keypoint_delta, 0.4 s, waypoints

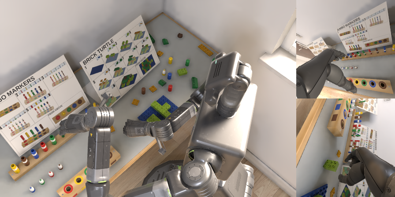R -25 1376 707, -20 71 68, -96 0 -29, 29, tips 15 17 124, 15 77 125, 7 44 74, -10 40 66, -21 39 59. L -213 1120 554, 0 100 0, 95 0 -32, 96, tips 15 12 123, 21 -106 124, 4 -106 125, -13 -107 122, -28 -104 102. Base. Camera 1455, 3 85 53, 100 -4 0

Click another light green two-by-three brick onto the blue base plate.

R500543499505499503496499501t500500500i500500500m500500500r500500500l500500500 B500500500
